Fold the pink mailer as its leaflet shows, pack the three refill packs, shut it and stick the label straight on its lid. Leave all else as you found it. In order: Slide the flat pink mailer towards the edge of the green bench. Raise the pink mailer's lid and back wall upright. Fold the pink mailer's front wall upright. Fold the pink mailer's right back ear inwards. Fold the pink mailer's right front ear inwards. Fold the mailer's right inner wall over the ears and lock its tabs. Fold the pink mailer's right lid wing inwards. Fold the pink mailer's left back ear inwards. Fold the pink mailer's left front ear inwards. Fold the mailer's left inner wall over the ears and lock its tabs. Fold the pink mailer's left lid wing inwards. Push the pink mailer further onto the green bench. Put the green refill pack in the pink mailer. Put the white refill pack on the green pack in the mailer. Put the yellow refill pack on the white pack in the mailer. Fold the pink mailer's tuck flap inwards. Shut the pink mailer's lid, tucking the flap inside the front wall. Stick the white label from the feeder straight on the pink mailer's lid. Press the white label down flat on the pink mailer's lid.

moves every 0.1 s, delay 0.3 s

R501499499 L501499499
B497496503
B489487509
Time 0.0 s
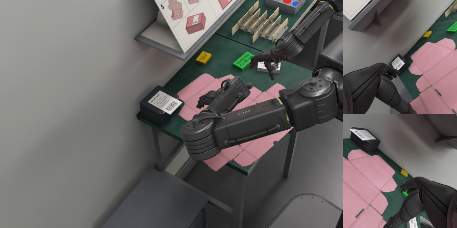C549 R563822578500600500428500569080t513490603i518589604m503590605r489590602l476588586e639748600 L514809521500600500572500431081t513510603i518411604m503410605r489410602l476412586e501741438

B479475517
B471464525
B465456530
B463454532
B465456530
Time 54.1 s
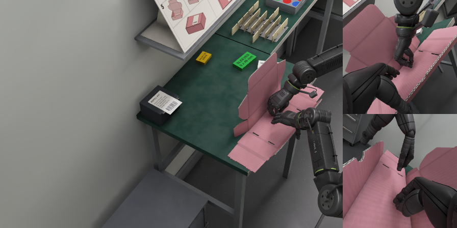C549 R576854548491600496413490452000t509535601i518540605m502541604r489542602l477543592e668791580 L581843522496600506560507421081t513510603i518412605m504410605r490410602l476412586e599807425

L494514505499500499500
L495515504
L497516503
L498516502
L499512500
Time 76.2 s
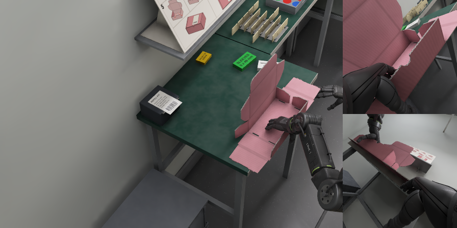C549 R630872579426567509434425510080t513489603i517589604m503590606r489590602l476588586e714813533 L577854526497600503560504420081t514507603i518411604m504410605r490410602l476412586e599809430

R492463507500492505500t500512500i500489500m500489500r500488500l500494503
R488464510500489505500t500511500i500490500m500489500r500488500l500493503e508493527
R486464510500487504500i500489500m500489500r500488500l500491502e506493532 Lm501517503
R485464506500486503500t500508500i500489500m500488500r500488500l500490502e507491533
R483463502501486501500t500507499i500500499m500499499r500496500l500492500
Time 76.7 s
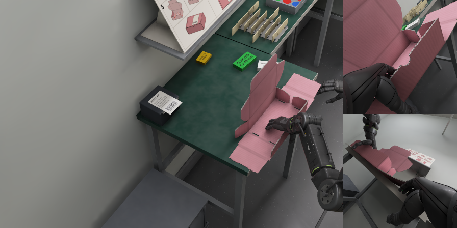C549 R629864579425565507435424508061t513505605i517578606m503579606r489580602l477582589e719812534 L578854526497600503560504420081t513507603i518411604m503410605r490410602l476412586e599809430

R480464497501485500500t501521496i500494499m500497499r500497500l500494500
R478466495501485499500t503534488i500486497m500492498r500498500l500495500
R475468492502483497500t505539481i500479495m500487497
R473470491502481494500t499484504i500503501m500499501
R471472488503479492500i500512503
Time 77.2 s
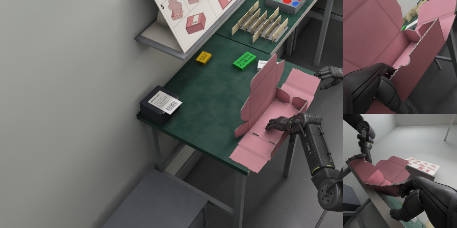C549 R622847581422562491438422494032t513521604i517565605m503566605r489565602l477567592e722808547 L578854526497600503560504420081t513507603i518411604m503410605r490410602l476412586e599809430

R469475486504479491500i500513503m500505502e478482548
R467480483505479490500i501509501e471483545 Lm501517502
R466485480505479489500
R467489478506479488500
R468493477508479488500i500501500
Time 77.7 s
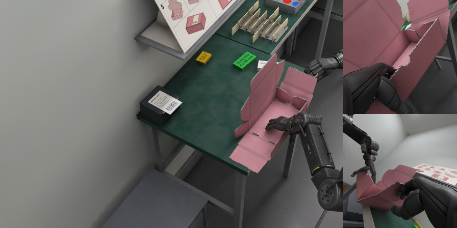C549 R611835576433569473436427474028t513521605i517562606m503562605r489563602l477564592e717802564 L577854526497600503560504420081t513507603i518411604m503410605r490410602l476412586e599809430

R474499479510479487500
R481506482512480486500i500499500
R489514488515484485500
R493519492517488484500i500500499 Lm501516503
R494520493518492484500i500501500
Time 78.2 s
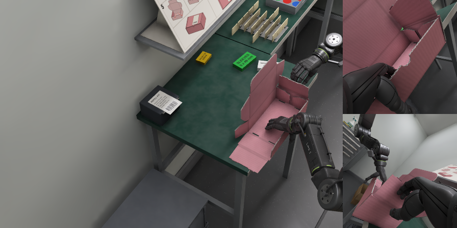C549 R599831567456582463438442447034t513517605i518565606m503562605r489563602l477564592e700797578 L577854526497600503560504420081t513507603i518411604m503411605r490410602l476412586e599808430

R493518492518496485500
R493516491515499487500i500498500
R493516491513500490500i500498500
R493516491510501492500i500498500
R493517492508500494500
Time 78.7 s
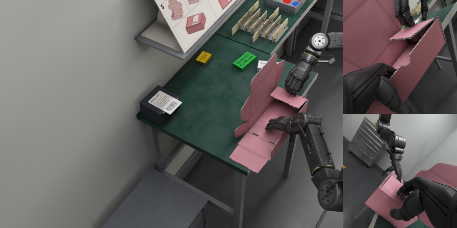C549 R596838564482596478439471426034t513517605i518564605m503562605r489563602l477564592e688793583 L577854526497600503560504420081t513507603i518411604m504410605r490410602l476412586e599808430

R494517493506500495500
R496517494505500495500 Lm500517502
R498517496504500496500m501498500
R499517497504500497500m501498500
R499512499i500498500m500498500
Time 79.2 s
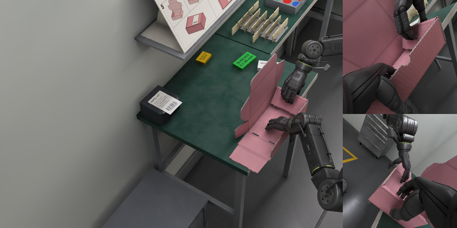C549 R593844560493599492437490423034t513517605i518563605m503564605r489563602l477564592e681792582 L577854526497600503560504420081t513507603i518411604m504410605r490410602l476412586e599809430

Rm500498500
Rm500498500 Lm500516502
Rm500498500
hold
Lm500516503
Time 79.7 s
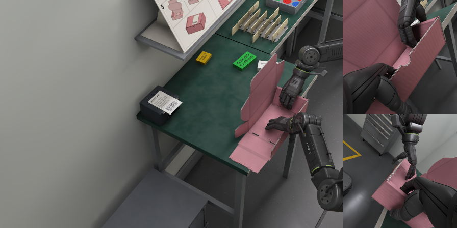C549 R592850560497600497436496423033t513517605i518562605m504562606r489563602l477564592e679794581 L577854526497600503560505420081t513507603i518411604m503411605r490410602l476412586e599809430

Rt500505500r500496500l500498500
R502501501500501499500t500506500m500499500r500495500l500496500
R502501503t500506500r500495500l500496500
R503501504t501511497i500494499m500496499r500498499l500494500
R502501504500502500500t503525490i499485496m500491497r501495498 Lm500515502
R502501503t505537481i499478493m500486495r501492498
R502500502t505536480i499478492m500486495
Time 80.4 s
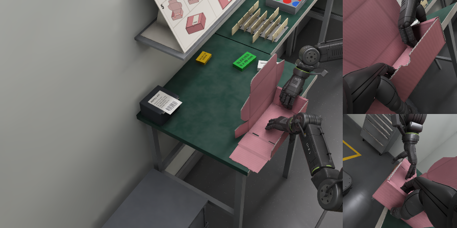C549 R593850560497600497436496423029t513520605i518561605m504562606r489560603l477562592e679794581 L577854526497600503560504420081t513507603i518411604m503410605r490410602l476412586e599808430

R502500502500501500500t505535480i499477491m500485495r500492498l500497499
R501500501500502500500t505534480i499479492m500487495r500493498
Rt504529483i500484494m500491497l500498500 Lm501514503
Ri502483493r500498500l500499500 Lm502514503
R498499500t505530482i503482493m501490497
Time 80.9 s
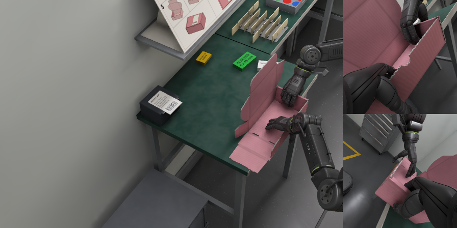C549 R594851561498600497435496424011t513530602i517553604m503555604r490556601l477557592e680794581 L577854526497600503560504420081t513507603i518411604m503411605r490410602l476412586e599808430

Rt505532481i500481492m501489496r500497499l500498500
hold
hold
Lm502514503
hold
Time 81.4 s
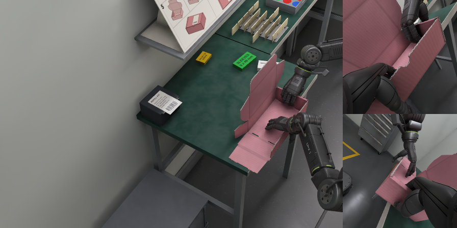C549 R594851562498600497434496425003t513534602i515549604m503551604r490553601l477554591e681794581 L577854526497600503560504420081t513507603i518411604m503411605r490410602l476412586e599808430

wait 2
R499502499
R499504499
R499505499t505532480i499481491r501496499l500498500 Lm501513503
R499505499501500499500
R498505499505500496500 Lt500502501
R497505498509500492500e488495503 Lt500503501
R497505498512501489500r500496499l500497499 Lt500503500
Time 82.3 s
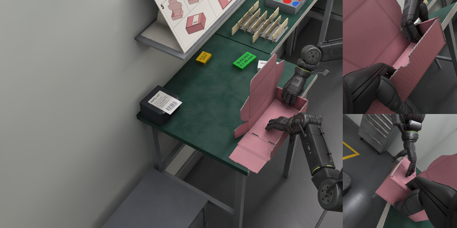C549 R594851562497600497434496425003t513534602i517549604m503550604r490552601l477553592e680794581 L577854525497600503560504420081t513507603i518411604m503410605r490410602l476412586e599808430

R497505498512501489500
R498505499509501492500
hold
Rt505534479i500483492m501491497 Lt499500500m502515502
hold
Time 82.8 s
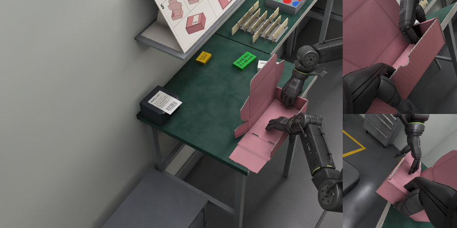C549 R594851561509599510434513426003t513533603i516548604m503550603r490551601l477551591e676792582 L578854525497600503560504420081t513511603i518411604m503410605r490410602l476412586e599809430

R499505501500500499500
R500505500t504534478i495485493m500492497r500497499
hold
hold
R499506501502500498500t505534479i500483492
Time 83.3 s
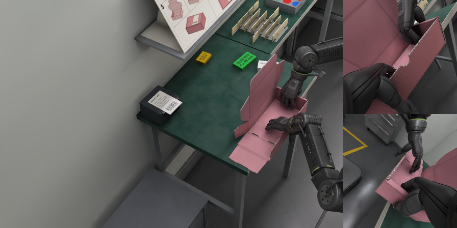C549 R594851561511599512434516426003t514532603i522547604m505549604r490550601l477550591e674791582 L577854525497600503560504420081t512511603i518411604m504410605r490410602l476412586e599809430

R499507501503500497500 Lm501515503
R499507500504500496500
R499508500504501496500
R499508500503501496500 Lt501499500
hold
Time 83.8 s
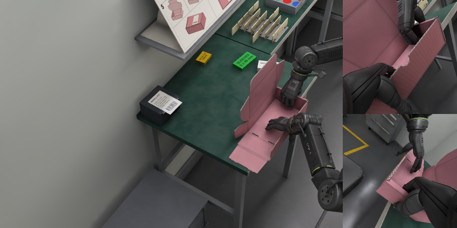C549 R594851561512598514435519426004t513532603i518548604m504549604r490550601l477550591e673791582 L577854525497600503560504420081t512511603i518411604m504410605r490410602l476412586e599809430

R500508501t506536476i499483491m499491496r500498500
R500508501501500499500 Lt500501500
hold
hold
Lm501516502
